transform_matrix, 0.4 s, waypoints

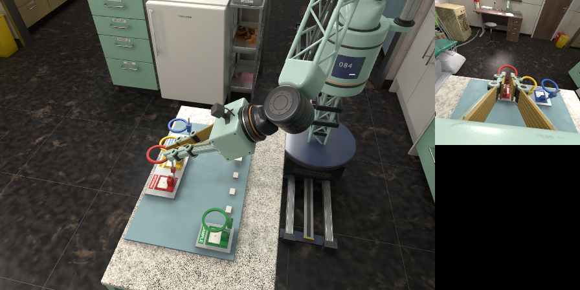R 970 -577 184, 0 -82 -57, -100 0 0, 13. Base. Camera 1478 -346 788, -67 -14 -73, -21 98 0
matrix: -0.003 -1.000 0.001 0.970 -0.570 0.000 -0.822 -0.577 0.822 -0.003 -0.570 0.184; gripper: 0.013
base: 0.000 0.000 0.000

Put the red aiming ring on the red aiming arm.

matrix: -0.003 -1.000 0.002 0.969 -0.570 0.000 -0.822 -0.577 0.822 -0.003 -0.570 0.175; gripper: 0.000
